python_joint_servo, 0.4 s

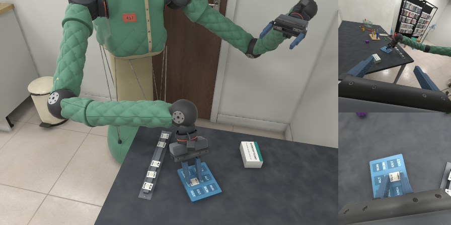R joints 63 21 -58 83 -143 85 49, 985 -53 25, 51 -1 -86, -1 -100 0, 28. L joints 27 50 7 113 -72 75 -31, 705 394 298, 40 -86 -30, -90 -43 1, 110. Torso joints 601. Camera 1413 -296 704, -72 27 -64, 34 94 0
right.servo_j([1.097, 0.374, -1.020, 1.457, -2.487, 1.492, 0.859])
right.gripper.move(0.028)
left.servo_j([0.477, 0.878, 0.115, 1.977, -1.256, 1.311, -0.533])
left.gripper.move(0.110)
torso.move(0.601)

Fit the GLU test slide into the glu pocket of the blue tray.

right.servo_j([1.098, 0.373, -1.020, 1.454, -2.487, 1.492, 0.857])
right.gripper.move(0.037)
